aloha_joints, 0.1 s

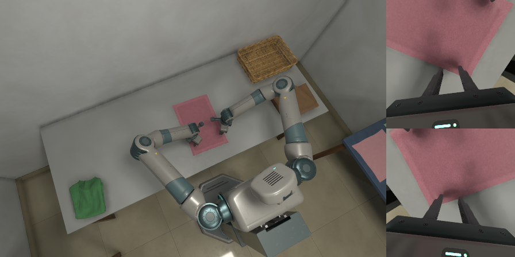R joints 95 26 -126 112 80 -57 31, 512 -122 52, 0 0 -100, 84 -54 0, 49. L joints 93 24 -124 111 80 -58 29, 515 108 51, 0 0 -100, -86 -50 0, 49. Torso joints 773. Base. Camera 149 311 1519, 29 -16 -94, -42 -91 3
[1.630, 0.425, -2.170, 1.938, 1.397, -1.014, 0.503, 0.38, 1.650, 0.445, -2.201, 1.960, 1.395, -0.996, 0.548, 0.38, 0.773, 0.000, 0.000, 0.000]

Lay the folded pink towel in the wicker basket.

[1.634, 0.409, -2.179, 1.895, 1.417, -1.003, 0.280, 0.38, 1.647, 0.449, -2.203, 1.926, 1.405, -0.984, 0.328, 0.38, 0.774, 0.000, 0.000, 0.000]
